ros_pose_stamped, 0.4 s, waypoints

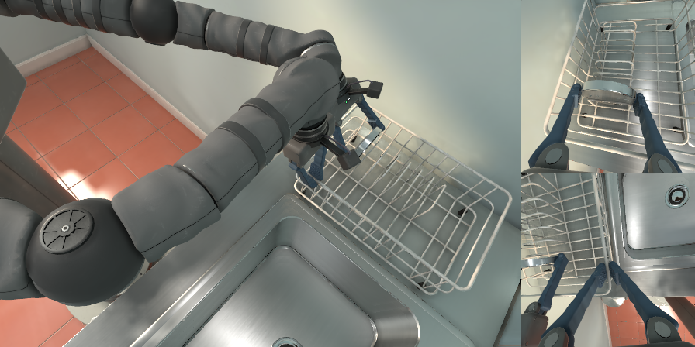R 713 -91 124, 25 -6 -97, -71 -69 -14, 4. L 863 11 101, 58 -32 -75, -70 -67 -26, 106. Camera 539 -395 664, 10 51 -86, 99 -9 7
right_pose: {position: {x: 0.7127, y: -0.0914, z: 0.1239}, orientation: {x: -0.910, y: 0.393, z: -0.128, w: 0.023}}
right_gripper: {position: 0.0042}
left_pose: {position: {x: 0.8627, y: 0.0111, z: 0.1010}, orientation: {x: 0.841, y: -0.407, z: 0.355, w: 0.019}}
left_gripper: {position: 0.1057}

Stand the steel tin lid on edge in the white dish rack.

right_pose: {position: {x: 0.7127, y: -0.0914, z: 0.1239}, orientation: {x: -0.910, y: 0.393, z: -0.129, w: 0.023}}
right_gripper: {position: 0.0000}
left_pose: {position: {x: 0.8648, y: 0.0084, z: 0.1633}, orientation: {x: 0.842, y: -0.407, z: 0.354, w: 0.019}}
left_gripper: {position: 0.0880}
